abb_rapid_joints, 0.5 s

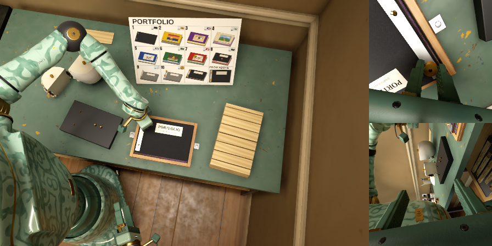R joints 43 69 -85 117 -24 41 121, 293 -122 917, 1 99 -17, 16 -17 -97, 73. L joints 95 33 -123 99 -116 67 -113, 447 180 828, -1 0 -100, -28 96 1, 21. Torso joints 344. Base. Camera 491 -223 2019, 9 28 -96, 94 -33 0
T_ROB_R: MoveAbsJ [42.9,68.7,-85.3,116.8,-23.6,40.5,121.1], vmax, fine, tool0;
T_ROB_R: g_MoveTo 73.4;
T_ROB_L: MoveAbsJ [94.5,33.1,-122.8,99.2,-116.2,67.1,-113.3], vmax, fine, tool0;
T_ROB_L: g_MoveTo 20.9;
Set_torso [343.7];
Set_base [0.0,0.0,0.0];

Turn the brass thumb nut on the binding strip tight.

T_ROB_R: MoveAbsJ [42.9,68.7,-85.4,116.8,-23.6,40.5,121.1], vmax, fine, tool0;
T_ROB_L: MoveAbsJ [98.7,30.7,-128.9,99.0,-111.1,61.8,-162.1], vmax, fine, tool0;
T_ROB_L: g_MoveTo 35.9;
